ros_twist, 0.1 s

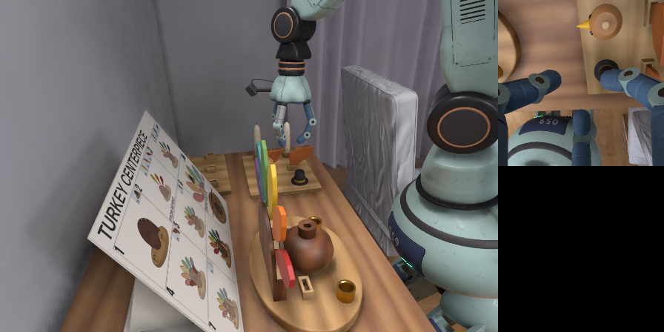R 270 -170 157, 7 10 -99, -60 -79 -12, 42, tips 0 -29 146, 25 14 146, -25 15 146. Base. Camera 427 559 481, -7 -88 -47, -99 11 -6

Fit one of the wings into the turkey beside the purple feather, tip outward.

twist: {linear: {x: -0.067, y: -0.099, z: -0.035}, angular: {x: -0.33, y: -0.06, z: 0.63}}
gripper: {position: 0.042}
thumb: {thumb_x: 0.000, thumb_y: 0.000, thumb_z: 0.000}
index: {index_x: 0.000, index_y: 0.000, index_z: 0.000}
middle: {middle_x: 0.000, middle_y: 0.000, middle_z: 0.000}
cmd_vel: {linear: {x: 0.000, y: 0.000}, angular: {z: 0.00}}
